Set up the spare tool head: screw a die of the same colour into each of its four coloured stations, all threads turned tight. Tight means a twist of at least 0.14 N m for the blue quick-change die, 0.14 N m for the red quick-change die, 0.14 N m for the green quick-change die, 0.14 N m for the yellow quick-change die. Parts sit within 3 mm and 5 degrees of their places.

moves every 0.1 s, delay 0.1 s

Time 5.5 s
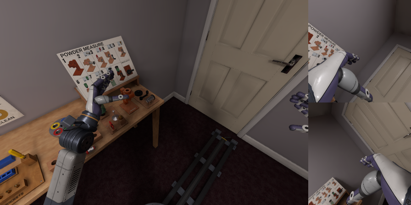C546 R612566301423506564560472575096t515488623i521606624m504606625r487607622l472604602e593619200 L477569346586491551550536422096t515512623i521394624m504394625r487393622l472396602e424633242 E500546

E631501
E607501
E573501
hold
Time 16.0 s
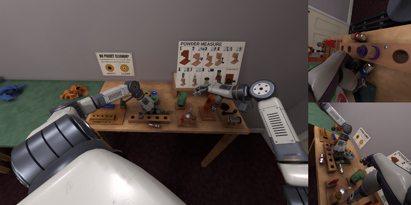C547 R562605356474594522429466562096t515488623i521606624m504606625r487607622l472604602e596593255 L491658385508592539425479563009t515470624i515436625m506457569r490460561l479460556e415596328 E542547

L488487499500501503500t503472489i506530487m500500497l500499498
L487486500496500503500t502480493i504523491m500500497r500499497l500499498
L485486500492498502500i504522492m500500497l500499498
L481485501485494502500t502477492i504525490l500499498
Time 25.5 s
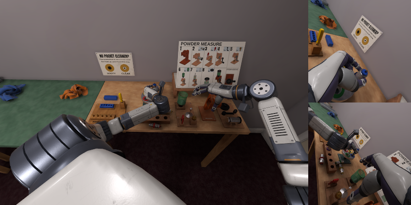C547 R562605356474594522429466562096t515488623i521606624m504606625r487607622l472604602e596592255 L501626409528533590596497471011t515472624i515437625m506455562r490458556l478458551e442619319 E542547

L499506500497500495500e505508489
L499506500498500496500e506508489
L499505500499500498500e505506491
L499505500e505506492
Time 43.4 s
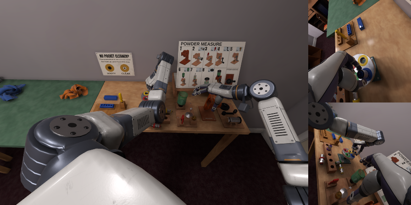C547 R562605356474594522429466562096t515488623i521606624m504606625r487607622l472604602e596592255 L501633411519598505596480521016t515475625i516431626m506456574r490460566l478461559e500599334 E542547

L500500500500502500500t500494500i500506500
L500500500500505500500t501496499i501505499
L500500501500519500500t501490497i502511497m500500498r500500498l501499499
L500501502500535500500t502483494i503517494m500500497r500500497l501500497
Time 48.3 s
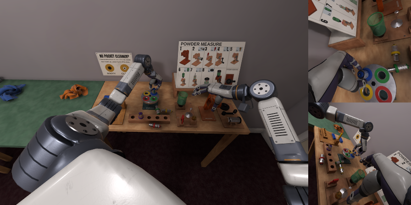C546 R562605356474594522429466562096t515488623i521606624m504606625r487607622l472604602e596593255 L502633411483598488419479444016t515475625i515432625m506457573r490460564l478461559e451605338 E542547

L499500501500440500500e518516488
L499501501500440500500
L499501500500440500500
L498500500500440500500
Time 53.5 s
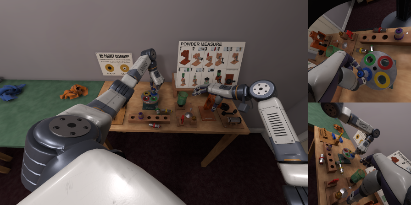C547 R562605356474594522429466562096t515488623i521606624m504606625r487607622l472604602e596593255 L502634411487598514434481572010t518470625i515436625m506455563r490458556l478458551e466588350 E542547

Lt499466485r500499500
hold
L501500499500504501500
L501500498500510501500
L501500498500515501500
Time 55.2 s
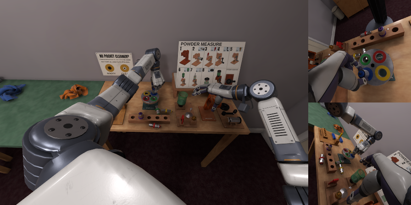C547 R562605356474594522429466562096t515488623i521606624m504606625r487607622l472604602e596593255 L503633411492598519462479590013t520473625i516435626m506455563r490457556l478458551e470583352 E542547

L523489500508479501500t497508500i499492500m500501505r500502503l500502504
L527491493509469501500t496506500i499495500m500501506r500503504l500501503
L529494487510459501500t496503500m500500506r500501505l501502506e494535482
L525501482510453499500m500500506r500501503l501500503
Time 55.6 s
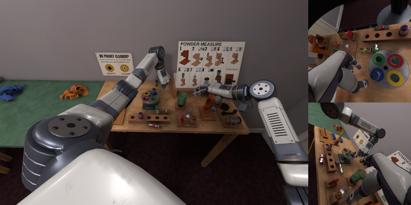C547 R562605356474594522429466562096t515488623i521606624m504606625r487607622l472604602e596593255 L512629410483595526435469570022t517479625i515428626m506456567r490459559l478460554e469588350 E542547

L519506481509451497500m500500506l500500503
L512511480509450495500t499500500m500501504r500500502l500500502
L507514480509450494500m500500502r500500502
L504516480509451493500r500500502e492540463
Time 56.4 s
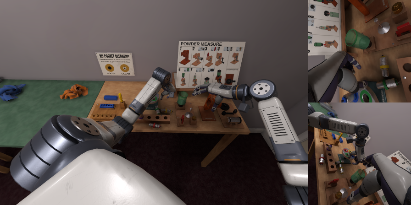C546 R562605356474594522429466562096t515488623i521606624m504606625r487607622l472604602e596592255 L520639394469594514417480447022t515479625i515428626m506457574r490460565l479460559e463619325 E542547

L501510492505478496500
L501505496502489498500
L500502498501496499500
hold
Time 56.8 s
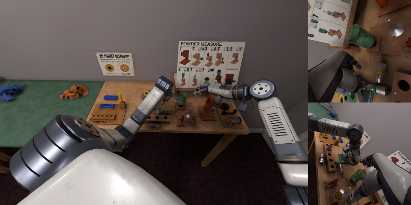C547 R562605356474594522429466562096t515488623i521606624m504606625r487607622l472604602e596592255 L520642391471595511434488426022t515479625i515428626m506457574r490460566l479461560e465625316 E542547

hold
hold
L501504497501494498500t500495499i500504499
L503509493502486496500t501485497i502514497m500500498r500500498l500499498
L505516487504476493500t500493499i501506499m499500500r499500500l501500500
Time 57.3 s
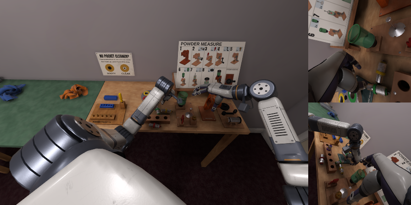C547 R562605356474594522429466562096t515488623i521606624m504606625r487607622l472604602e596592255 L520642391471595511436489424021t515479625i515428625m506457574r490460566l479461560e465625315 E542547

L508521485507468492500t501485496i502514496m500500498r500500498l500500498e508511475
L510523484508464492500t499506502i499494502m500500502r500500501l500500501e502507484
L510522488508465493500t499507502e501501496
L508520495505472495500e507499500
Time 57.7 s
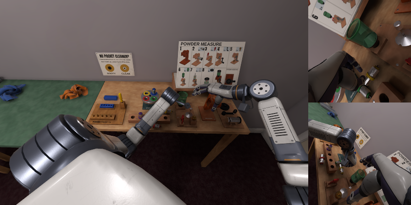C546 R562605356474594522429466562096t515488623i521606624m504606625r487607622l472604602e596592255 L523650386477597508469501405002t516465622i517440623m506457572r490460564l478461558e468629306 E542547

L505517500503480497500r500500501e508498503
L503514502503489500500t500501500e503498505
L500512501505495502500e497499505
L499507501
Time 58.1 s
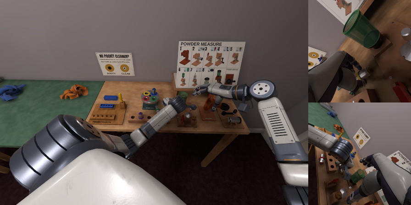C547 R562605356474594522429466562096t515488623i521606624m504606625r487607622l472604602e596593255 L525657384479598508499508400016t515475625i516431626m506457575r490460566l478461560e470629307 E542547

L499503500
L500500500500500501500
hold
hold
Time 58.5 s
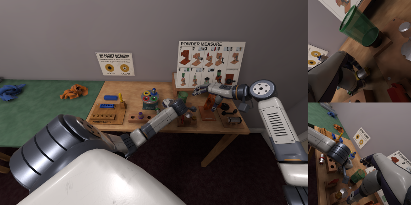C547 R562605356474594522429466562096t515488623i521606624m504606625r487607622l472604602e596592255 L525659385477597510500511401016t515475625i516431626m506457575r490460566l478461560e469629307 E542547

Lt500494500i499506500
hold
Lt500494500i500506500
Lt501496499i501506499
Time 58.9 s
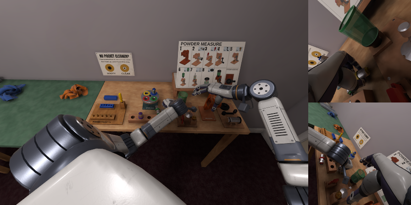C547 R562605356474594522429466562096t515488623i521606624m504606625r487607622l472604602e596592255 L525658385477597510500511401012t515472625i515434626m506457575r490460566l478461560e469629308 E542547

Lt501489497i502513496m500500497r500500498l501500498
Lt502481494i503520493r500500497
L500500501501500499500t502479493i504521492m500500497l501500497
L500498504503500498500t502478493i504521493m500500497r500500497
L501497507505500497500m500500497r500500497l501500498
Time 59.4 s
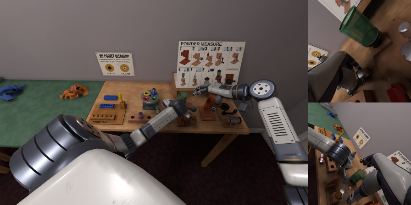C547 R562605356474594522429466562096t515488623i521606624m504606625r487607622l472604602e596592255 L525658385477597511500511401010t515471625i516436626m506456571r490460563l479461557e469629307 E542547

L501495511507501497500m500500497l501500498
L501493515509501497500i502521492m500500497r500500497l500500498
L500490519511501498500
L499488527511500498500m500500497r500499497l500500498
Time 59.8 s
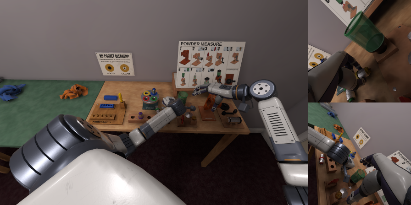C547 R562605356474594522429466562096t515488623i521606624m504606625r487607622l472604602e596592255 L526657390481596521500521402010t515471625i516436626m507456568r490460560l479461555e467629308 E542547

L498487538509500496500
L499481544503497489500m500500497r500499498l500499498
L502472543495493477500
L501460526493493467500e503493512
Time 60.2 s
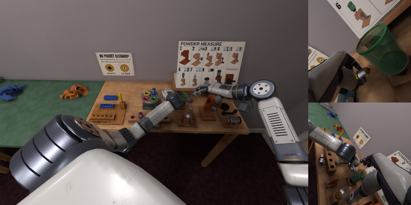C547 R562605356474594522429466562096t515488623i521606624m504606625r487607622l472604602e596592255 L526650405490595528505529404010t515471625i516436626m507456565r490459558l479460553e468626313 E542547

L494449503498495462500m500499499r499499499l500499499e486504493
L480449483504496461500e470515473
L464456473506496460500
L449469473506496460500m500499499r500498499l500499499
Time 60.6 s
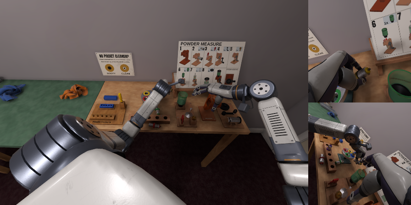C547 R562605356474594522429466562096t515488623i521606624m504606625r487607622l472604602e596592255 L523632406537588528525519405010t515471625i516436626m507455563r490458557l478459552e464627312 E542547

L440482479507496461500
L436493490507496462500
L438501502508496463500
L447506514508496466500
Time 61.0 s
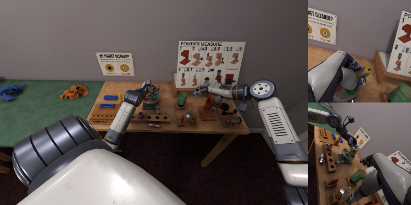C546 R562605356474594522429466562096t515488623i521606624m504606625r487607622l472604602e596593255 L502624400575555537538511408011t515471625i516436626m507455562r490457556l478458551e445632290 E542547

L460512523508496470500
L476514524506496476500
L488513520504496482500
L496509512502497489500
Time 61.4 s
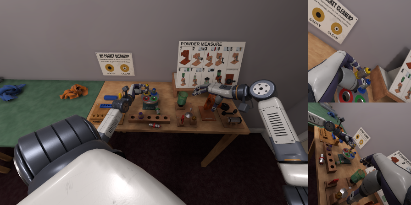C547 R562605356474594522429466562096t515488623i521606624m504606625r487607622l472604602e596592255 L488628408587519545545503411011t514471625i516436626m507455562r490457556l478458551e431629286 E542547

L500503505501498495500t504478493
hold
hold
hold
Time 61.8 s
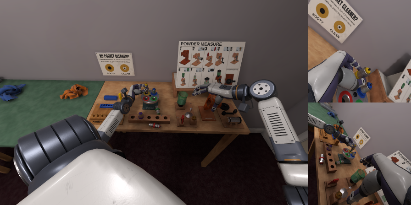C547 R562605356474594522429466562096t515488623i521606624m504606625r487607622l472604602e596592255 L487629410587513547548501412011t515471625i516436626m507455562r490457556l478458551e430628288 E542547

L500500500
L500501500499500499500
L500503500498500499500
L500504500497500499500
L500504500497500499500
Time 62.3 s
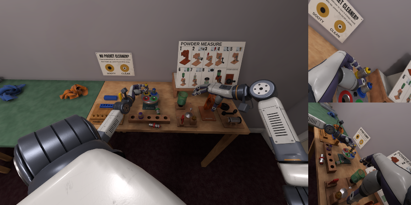C547 R562605356474594522429466562096t515488623i521606624m504606625r487607622l472604602e596592255 L487630410587513547548500412011t515471625i516436626m507455562r490457556l478458551e431628288 E542547

L500504500498500499500
L500505500
L500505500
L500505500
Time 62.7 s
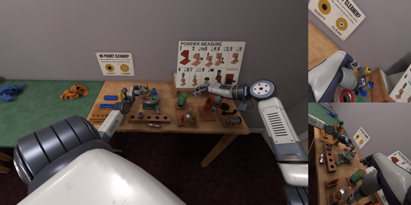C547 R562605356474594522429466562096t515488623i521606624m504606625r487607622l472604602e596592255 L487631410587513547548497412011t515471625i516436626m507455562r490457556l478458551e431628288 E542547

L500505500
L500505499
L500505499
L499505500
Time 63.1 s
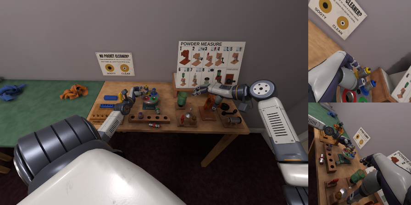C547 R562605356474594522429466562096t515488623i521606624m504606625r487607622l472604602e596592255 L487634410587513547548497412011t515471625i516436626m507455562r490457556l478458551e430628288 E542547

L499506500
L500506500
L501505500
L500505500
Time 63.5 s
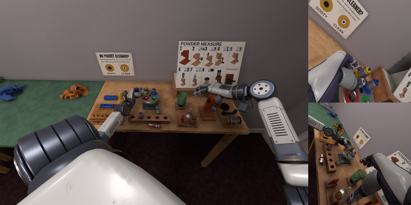C547 R562605356474594522429466562096t515488623i521606624m504606625r487607622l472604602e596592255 L487636410587513547548497412011t515471625i516436626m507455562r490457556l478458551e429627289 E542547

hold
hold
hold
Lt502489497i501511497
L500499499499500500500t500501500i500501500
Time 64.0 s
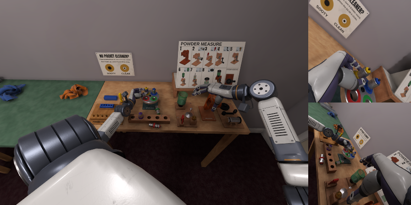C547 R562605356474594522429466562096t515488623i521606624m504606625r487607622l472604602e596592255 L487637410587513547548497412011t515471625i515436626m507455562r490457556l478458551e428627289 E542547

L497496497496499502500t500502500i500498500
L494491494493497505500t500504500i500496500e528514482
L495485490486493510500t500506500i500495500m500500502r500501502l500501501e548519480
L497481489480488513500t500504500i500495500m500501506r500504504l501503503e551516490
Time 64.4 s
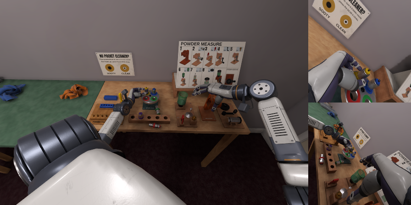C547 R562605356474594522429466562096t515488623i521606624m504606625r487607622l472604602e596593255 L486636409586520548550493414015t515474625i515433626m507455562r490457556l478458551e433629286 E542547

L500479494475483515500i500498500r500501505l500502504e542509512
L504478501471479516500m500500506r500501503l501501506e532500537
L507478508468476517500m500500506r500499505l501500505e538492560
L509482513465474517500m500501505e548481576
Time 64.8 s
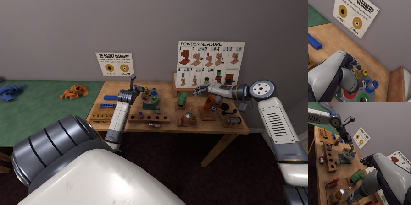C546 R562605356474594522429466562096t515488623i521606624m504606625r487607622l472604602e596593255 L486629407566554552571477433020t515477625i515429626m507455569r490459561l478460556e450634289 E542547

L511489517462474516500l500500502e552468584
L510495520460475515500r500500502
L507502518460477514500m499500501
L503508511463479513500r500501501l501501501e548448553
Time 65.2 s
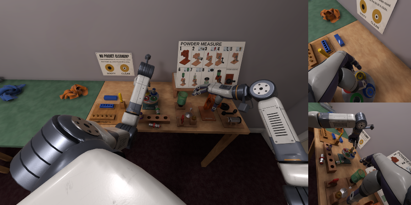C547 R562605356474594522429466562096t515488623i521606624m504606625r487607622l472604602e596592255 L488627413536587533593471477019t515477625i515429626m507457573r490459565l478460559e469623319 E542547

L501512501469484510500r500501501e554457530
L503512493479490506500e547473510
L504510490488495504500e531487501
Le513496498
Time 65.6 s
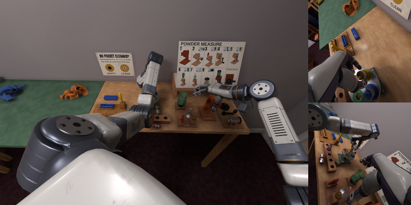C547 R562605356474594522429466562096t515488623i521606624m504606625r487607622l472604602e596592255 L488631412521598504597478506019t515477625i515429626m506457574r490460566l479461560e488606334 E542547

hold
hold
hold
L500500500500501500500t500494500i500507500
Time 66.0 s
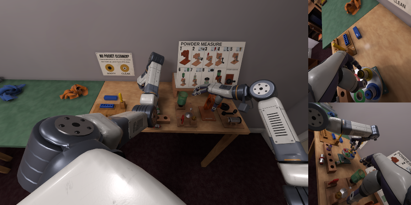C547 R562605356474594522429466562096t515488623i521606624m504606625r487607622l472604602e596592255 L488632411520598502598480507019t515477625i515429626m506457574r490460566l479461560e492605333 E542547

hold
L500500500500502500500t500494499i500508499
L500500500500504500500t500497500i500503499
L500500501500518500500t500493498i501510497l500499499
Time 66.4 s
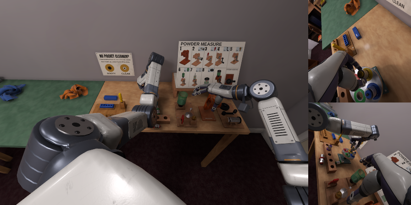C547 R562605356474594522429466562096t515488623i521606624m504606625r487607622l472604602e596593255 L488632411520598501598480505013t515473625i515434626m506457574r490460566l479461560e492605333 E542547

L500500501500533500500t501487497i502515496m500500497r500500497l500500498
L500500501500546500500t501482495i503520494l501500497
L501500502500553500500t501483495m500500497r500500497l501500497
L502500502500556500500m500500497r500500497
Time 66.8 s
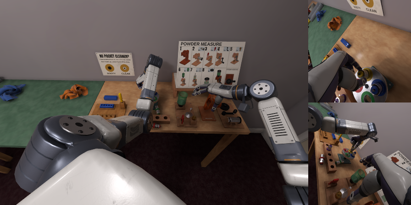C547 R562605356474594522429466562096t515488623i521606624m504606625r487607622l472604602e596593255 L488632411518598492589480460011t516472625i515435626m506456571r490460563l479461557e487610330 E542547

L502500501500557500500t500482494m500500497r500500497l500500497
L502500501500556500500m500500497r500500497
L502500500500556500500m500500497r500500497l500500498e466507499
L503500500500556499500t501483495m500500497r500499497l500499498
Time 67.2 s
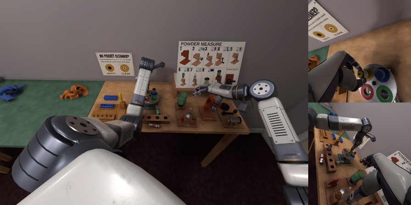C547 R562605356474594522429466562096t515488623i521606624m504606625r487607622l472604602e596593255 L488632411507598481536480409011t515471624i515435626m506456568r490460560l479461554e475617326 E542547

L503500499499556499500
L502500499499556499500m500500497l500499498
L502500498500556500500r499499499
L502500498500556499500
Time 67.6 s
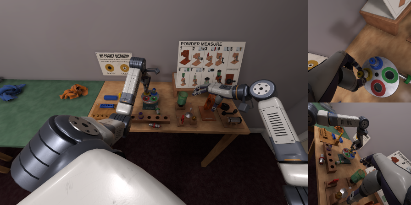C547 R562605356474594522429466562096t515488623i521606624m504606625r487607622l472604602e596592255 L489632411492598481462480410011t515471624i515435626m506456565r491459558l479460552e463616328 E542547

L502500498499556499500m500499498r499499499l500499499
L502500497499556500500
L501500497499557500500
L501500497499556500500r500498499l500499500
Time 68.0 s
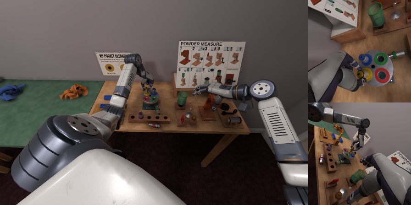C547 R562605356474594522429466562096t515488623i521606624m504606625r487607622l472604602e596592255 L489632411481598492410480461011t515471624i515435626m506455562r490458557l478459551e455610335 E542547

L500500497499556500500e504473522
L500500497500556500500
L499500497500557500500
L499500498500557500500
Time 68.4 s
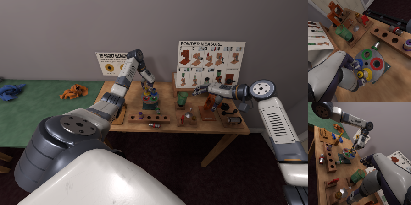C547 R562605356474594522429466562096t515488623i521606624m504606625r487607622l472604602e596592255 L489632411481598507408480535012t515472624i515436626m506455562r490457556l478458551e455599343 E542547

L498500498500556500500
L498500498500555500500e510473515
L498500499500553500500e504472513
L498500499500549500500e499474512
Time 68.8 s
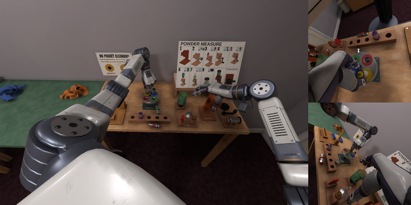C547 R562605356474594522429466562096t515488623i521606624m504606625r487607622l472604602e596593255 L489633411491598518458480588012t515472624i515436626m506455562r490457556l478458551e459588350 E542547

L498500500500543500500e498479509
L499500500500527500500
L499500500500512500500
hold
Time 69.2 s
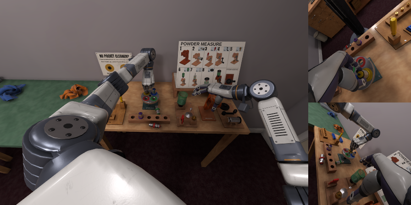C547 R562605356474594522429466562096t515488623i521606624m504606625r487607622l472604602e596592255 L489633411501598520504480598012t515472625i515436626m506455562r490457556l478458551e459580354 E542547

hold
Lt500485496i502515496
L500499500500496500500t500494499i501506499e497496501
L501499500500481500500t500501500i500499500e493496501
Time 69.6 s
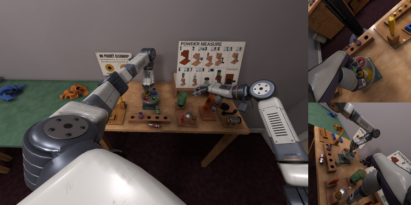C547 R562605356474594522429466562096t515488623i521606624m504606625r487607622l472604602e596592255 L489633411501598520505480598012t515472625i515436626m506455562r490457556l478458551e459580354 E542547

L502499500500464500500t500503500i500497500
L502499500500451500500t501504500i500496500
L502499501500445500500
L501499501500442500500
